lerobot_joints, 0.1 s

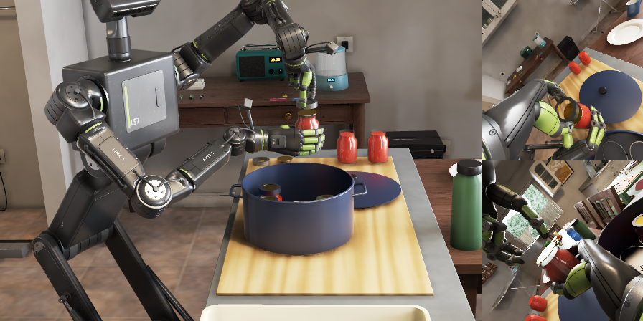R joints 46 -2 -71 94 -18 -41 145, 466 268 1026, 14 99 -8, 99 -14 0, 52, tips 15 13 124, 20 80 125, 4 81 125, -13 83 121, -28 84 109. L joints 132 24 -129 86 113 -113 152, 463 254 1114, -3 3 -100, 33 -94 -4, 51, tips 14 -14 124, 24 -81 125, 7 -80 125, -10 -43 56, -22 -42 51. Torso joints 411. Base. Camera 1488 -1437 1634, -56 76 -33, 81 58 -5
{"right_j1.pos": 45.7, "right_j2.pos": -2.2, "right_j3.pos": -70.7, "right_j4.pos": 93.8, "right_j5.pos": -17.6, "right_j6.pos": -41.5, "right_j7.pos": 144.8, "right_grip.pos": 54, "right_thumb_x.pos": 14.8, "right_thumb_y.pos": 13.1, "right_thumb_z.pos": 123.9, "right_index_x.pos": 20.5, "right_index_y.pos": 80.0, "right_index_z.pos": 125.0, "right_middle_x.pos": 3.7, "right_middle_y.pos": 80.8, "right_middle_z.pos": 125.3, "right_ring_x.pos": -12.7, "right_ring_y.pos": 82.7, "right_ring_z.pos": 121.1, "right_little_x.pos": -28.2, "right_little_y.pos": 84.3, "right_little_z.pos": 109.3, "left_j1.pos": 132.2, "left_j2.pos": 23.9, "left_j3.pos": -129.2, "left_j4.pos": 86.4, "left_j5.pos": 113.0, "left_j6.pos": -112.8, "left_j7.pos": 152.0, "left_grip.pos": 53, "left_thumb_x.pos": 14.4, "left_thumb_y.pos": -14.3, "left_thumb_z.pos": 124.4, "left_index_x.pos": 23.7, "left_index_y.pos": -80.7, "left_index_z.pos": 125.5, "left_middle_x.pos": 6.8, "left_middle_y.pos": -79.6, "left_middle_z.pos": 125.3, "left_ring_x.pos": -10.0, "left_ring_y.pos": -43.3, "left_ring_z.pos": 55.8, "left_little_x.pos": -21.9, "left_little_y.pos": -41.9, "left_little_z.pos": 51.0, "t1.pos": 410.9, "forward.pos": 0.0, "left.pos": 0.0, "turn_left.pos": 0.0}

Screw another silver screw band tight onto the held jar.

{"right_j1.pos": 45.9, "right_j2.pos": -2.2, "right_j3.pos": -70.8, "right_j4.pos": 93.9, "right_j5.pos": -17.4, "right_j6.pos": -41.7, "right_j7.pos": 144.6, "right_grip.pos": 39, "right_thumb_x.pos": 16.4, "right_thumb_y.pos": 50.2, "right_thumb_z.pos": 114.0, "right_index_x.pos": 20.9, "right_index_y.pos": 59.5, "right_index_z.pos": 122.1, "right_middle_x.pos": 3.9, "right_middle_y.pos": 70.6, "right_middle_z.pos": 123.1, "right_ring_x.pos": -11.6, "right_ring_y.pos": 76.6, "right_ring_z.pos": 120.8, "right_little_x.pos": -27.4, "right_little_y.pos": 80.5, "right_little_z.pos": 110.0, "left_j1.pos": 131.6, "left_j2.pos": 23.6, "left_j3.pos": -129.1, "left_j4.pos": 85.2, "left_j5.pos": 113.4, "left_j6.pos": -113.4, "left_j7.pos": 150.8, "left_grip.pos": 37, "left_thumb_x.pos": 16.5, "left_thumb_y.pos": -38.3, "left_thumb_z.pos": 120.1, "left_index_x.pos": 22.3, "left_index_y.pos": -68.5, "left_index_z.pos": 124.2, "left_middle_x.pos": 6.7, "left_middle_y.pos": -68.2, "left_middle_z.pos": 123.0, "left_ring_x.pos": -10.1, "left_ring_y.pos": -43.6, "left_ring_z.pos": 55.6, "left_little_x.pos": -21.6, "left_little_y.pos": -41.9, "left_little_z.pos": 51.0, "t1.pos": 411.0, "forward.pos": 0.1, "left.pos": -0.2, "turn_left.pos": 0.0}
